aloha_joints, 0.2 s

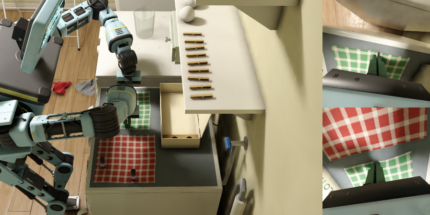R joints 125 5 -116 95 -82 64 -3, 443 19 16, 1 -1 -100, -100 3 -1, 3. L joints 124 48 -118 115 -93 69 -26, 447 236 15, 1 0 -100, 100 -3 1, 2. Torso joints 426. Base. Camera 539 -1135 1359, 3 68 -73, 100 -2 2
[2.171, 0.842, -2.057, 2.000, -1.623, 1.196, -0.456, 0.02, 2.173, 0.088, -2.030, 1.656, -1.434, 1.124, -0.044, 0.03, 0.426, 0.000, 0.000, 0.000]

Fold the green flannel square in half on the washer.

[2.211, 0.868, -2.036, 2.045, -1.597, 1.236, -0.446, 0.01, 2.213, 0.102, -2.004, 1.696, -1.414, 1.151, -0.025, 0.05, 0.426, 0.000, 0.000, 0.000]
